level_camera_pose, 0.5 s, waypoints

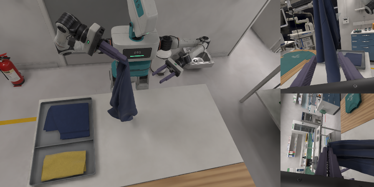R -17 529 529, 88 37 -29, -38 92 3, 3. L 204 838 697, -79 10 -61, -61 0 79, 63. Base. Camera 1194, 9 83 56, 99 -11 0
R496632382588537471462592503003 L551709424421510439439500579063 B500500500

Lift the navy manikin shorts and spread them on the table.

R496632382588537471462592503000
